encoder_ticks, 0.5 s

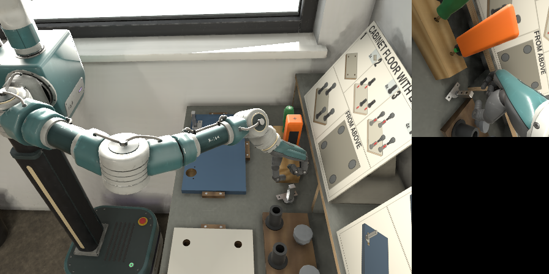R joints 89 27 -101 69 55 -54 27, 744 -135 112, 15 -38 -91, 93 38 -1, 17, tips 17 24 107, 17 70 108, 6 43 74, -10 40 66, -21 39 60. Torso joints 686. Base. Camera 608 -721 851, -11 70 -70, 99 10 -6
3065,2359,894,2834,2672,1434,2359,17,17,24,107,17,70,108,6,43,74,-10,40,66,-21,39,60,686,0,0,2048

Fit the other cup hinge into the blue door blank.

3042,2328,893,2769,2651,1444,2375,17,17,25,107,17,70,108,6,44,74,-10,41,66,-21,39,60,686,0,0,2048
